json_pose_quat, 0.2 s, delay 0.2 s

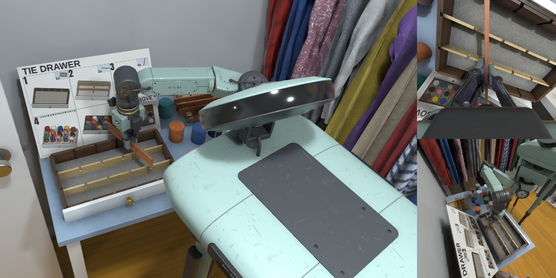R 589 39 107, 0 -1 -100, -16 99 -1, 5. Base. Camera -184 469 1056, 49 -50 -72, -61 -78 12
{"arm": {"position": [0.589, 0.039, 0.107], "rotation": [0.001, 0.081, -0.997, 0.005], "gripper": 0.005}, "base": [0.000, 0.000, 0.000]}

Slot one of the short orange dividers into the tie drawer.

{"arm": {"position": [0.596, 0.141, 0.106], "rotation": [0.001, -0.032, -0.999, -0.001], "gripper": 0.000}}
